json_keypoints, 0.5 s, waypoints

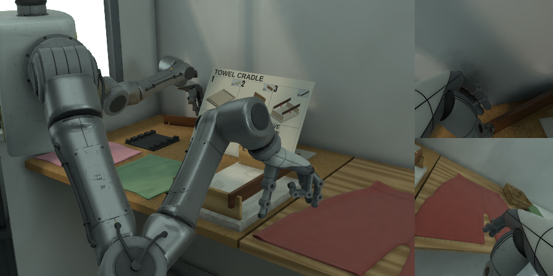R 471 -382 176, 0 0 -100, 100 0 0, 104, tips 9 -10 133, 26 112 135, 7 113 135, -11 44 72. L 715 663 73, 17 -17 -97, -71 -70 0, 22, tips 15 -31 134, 26 -70 135, 7 -70 135, -11 -44 71. Base. Camera -70 -1226 672, 37 87 -33, 92 -40 -2
{"right": {"points": [471.4, -381.9, 295.7, 409.3, -381.9, 175.8, 533.0, -381.9, 175.6], "thumb": [8.7, -10.1, 133.0], "index": [25.9, 112.2, 134.9], "middle": [6.5, 112.7, 135.3], "ring": [-10.9, 43.7, 71.6]}, "left": {"points": [694.8, 683.6, 189.7, 699.8, 648.4, 73.1, 729.8, 678.1, 73.1], "thumb": [15.4, -31.2, 134.1], "index": [25.6, -69.7, 135.2], "middle": [6.9, -69.7, 135.2], "ring": [-11.1, -43.6, 70.8]}, "base": [0.0, 0.0, 0.000]}

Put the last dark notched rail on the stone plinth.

{"right": {"points": [471.6, -381.9, 295.7, 409.4, -381.8, 175.9, 533.1, -381.8, 175.5], "thumb": [8.8, -9.9, 133.1], "ring": [-10.9, 43.7, 71.5]}, "left": {"points": [694.3, 683.9, 145.0, 700.3, 647.9, 28.8, 730.3, 678.1, 28.7], "thumb": [15.7, -31.2, 134.1], "index": [25.6, -69.8, 135.1], "middle": [6.8, -69.1, 135.2], "ring": [-11.1, -43.5, 70.2]}, "base": [0.1, 0.0, 0.000]}
